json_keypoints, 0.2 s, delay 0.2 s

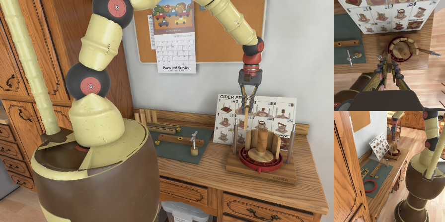R 583 -357 304, -1 2 -100, 11 -99 -2, 11. Base. Camera -343 -541 699, 76 52 -39, 53 -84 -9
{"arm": {"points": [583.8, -359.2, 423.5, 581.1, -341.3, 303.9, 584.5, -372.2, 303.2]}, "base": [0.0, 0.0, 0.000]}

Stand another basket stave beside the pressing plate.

{"arm": {"points": [585.0, -362.7, 330.5, 583.0, -348.7, 210.6, 586.7, -375.7, 210.4]}, "base": [0.1, 0.1, 0.000]}
